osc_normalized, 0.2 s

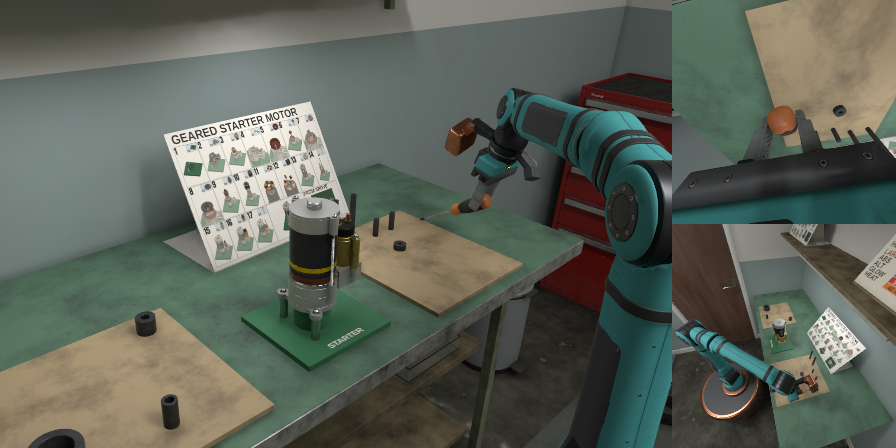R 467 -447 126, 28 -3 -96, 13 99 0, 32. Base. Camera 8 739 654, 52 -73 -44, -80 -59 4

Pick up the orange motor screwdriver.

[0.025, -0.041, 0.180, 0.020, 0.354, 0.114, 0.58, 0.000, 0.000, 0.000]
